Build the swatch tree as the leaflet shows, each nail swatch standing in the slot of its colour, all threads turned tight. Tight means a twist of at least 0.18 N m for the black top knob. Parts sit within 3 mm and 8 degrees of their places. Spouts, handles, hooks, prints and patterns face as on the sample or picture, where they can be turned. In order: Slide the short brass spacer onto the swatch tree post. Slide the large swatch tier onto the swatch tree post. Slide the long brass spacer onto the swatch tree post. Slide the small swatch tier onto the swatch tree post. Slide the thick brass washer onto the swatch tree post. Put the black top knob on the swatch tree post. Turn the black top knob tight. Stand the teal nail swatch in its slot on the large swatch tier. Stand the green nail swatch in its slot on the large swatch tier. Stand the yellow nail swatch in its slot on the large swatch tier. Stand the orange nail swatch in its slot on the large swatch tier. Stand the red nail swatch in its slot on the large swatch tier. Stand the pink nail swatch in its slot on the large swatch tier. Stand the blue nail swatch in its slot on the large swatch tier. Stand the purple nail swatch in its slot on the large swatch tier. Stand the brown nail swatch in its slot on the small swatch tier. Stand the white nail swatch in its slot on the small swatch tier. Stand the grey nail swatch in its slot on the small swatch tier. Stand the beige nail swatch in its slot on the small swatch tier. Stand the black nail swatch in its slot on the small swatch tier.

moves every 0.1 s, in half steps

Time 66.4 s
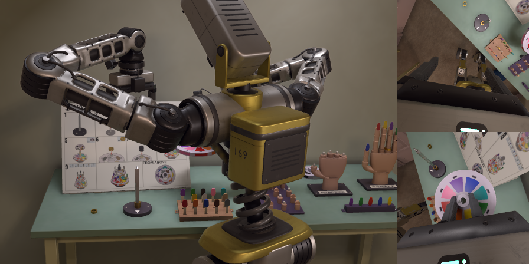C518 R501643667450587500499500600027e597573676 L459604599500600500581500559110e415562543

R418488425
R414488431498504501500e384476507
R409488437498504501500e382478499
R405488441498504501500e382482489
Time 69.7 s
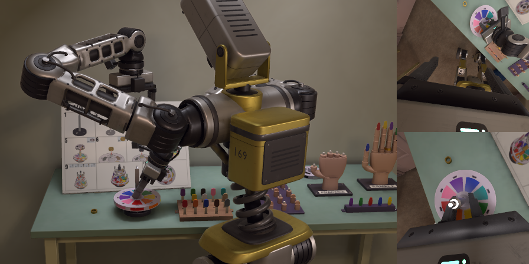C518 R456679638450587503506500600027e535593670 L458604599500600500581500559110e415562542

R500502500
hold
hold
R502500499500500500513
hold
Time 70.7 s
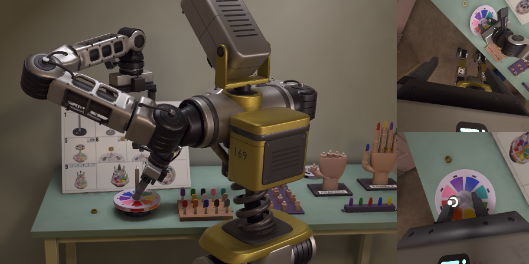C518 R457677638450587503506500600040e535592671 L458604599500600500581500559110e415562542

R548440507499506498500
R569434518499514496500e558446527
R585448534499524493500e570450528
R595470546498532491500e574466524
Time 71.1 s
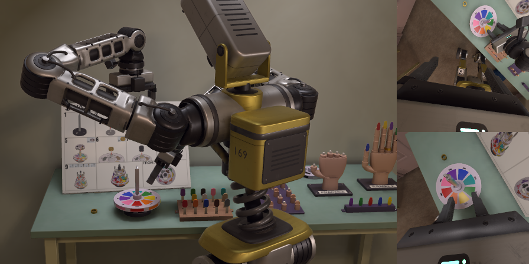C518 R470665641453588507515500599040e547582676 L459603599500600500581500559110e415562542

R600490558497540490500e582482524
R602500564495544488500e583490519
R603506565495546488500e584496514
R602508564495546488500e586496510
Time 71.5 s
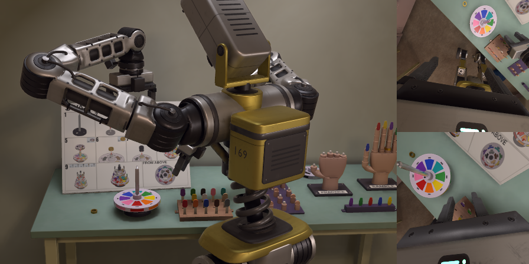C518 R492664654463591518545501589040e565580680 L459604599500600500581500559110e415562542

R602508564495544488500e589498504
R601506562494544489500e598510500
R602506561492544491500e607522492
R601506559490544490500e608526483
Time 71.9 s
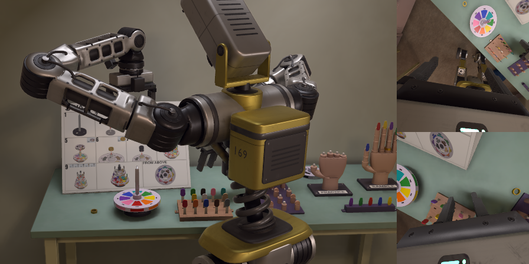C518 R514665668477594523571500570040e587582680 L459604599500600500581500559110e415562542

R601506559491544492500e608530473
R599504561491544492500e600520467
R601504559489546493500e588514462
R598504559489546493500e579506461
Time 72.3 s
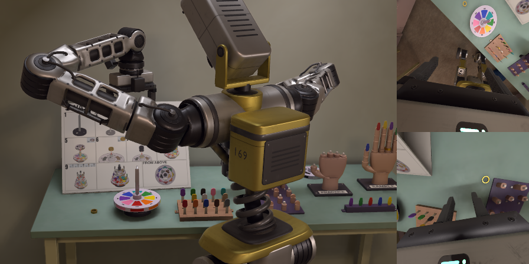C518 R535666681489597521590501543040e608586673 L459604599500600500581500559110e415562542

R598506559491544495500
R598506559489544496500
R598504556489544496500
R598502556489544499500
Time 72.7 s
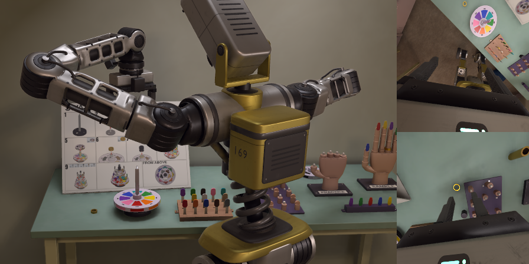C518 R557667693498599515599500511040e622589664 L459604599500600500581500559110e415562542

R598504556489544499500
R597506558489544499500
R597504558490544500500
R593504556490542503500
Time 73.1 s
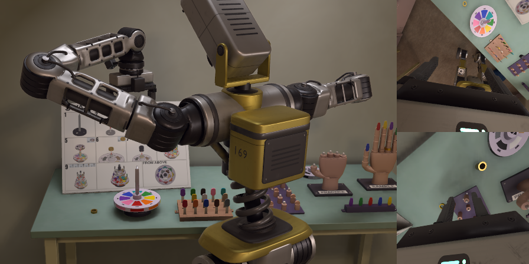C518 R578668705501600506597500478040e629591657 L459604599500600500581500559110e415562542

R582514549490538503500
R567524541493532501500
R540530527497520500500
R519530510
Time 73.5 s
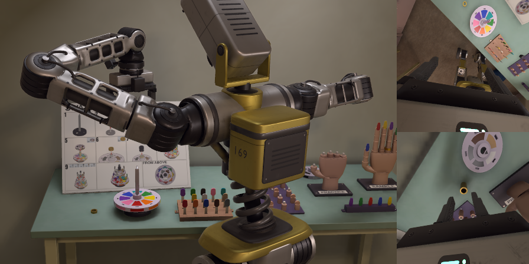C518 R592672714500600500590500456040e629591657 L459604599500600500581500559110e415562542

R505520503500502500500
hold
hold
hold
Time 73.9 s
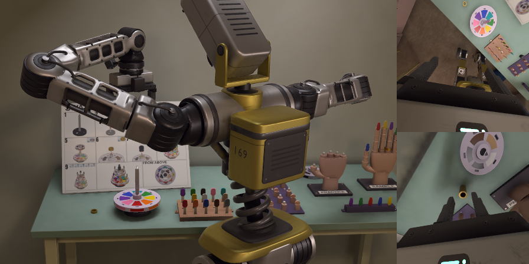C518 R593675714500600500589500455040e628591658 L459604599500600500581500559110e415562542

R500514500
R500530500
R500538500
R500538500
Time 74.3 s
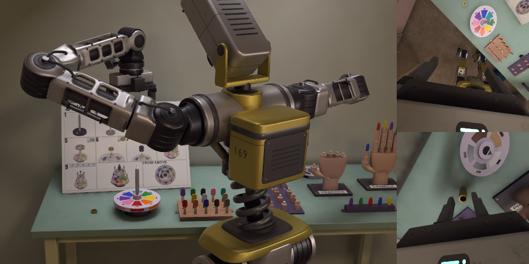C518 R593681714500600500589500455040e627592660 L459604599500600500581500559110e415562542

R500534500
R500528500
R500514500
hold
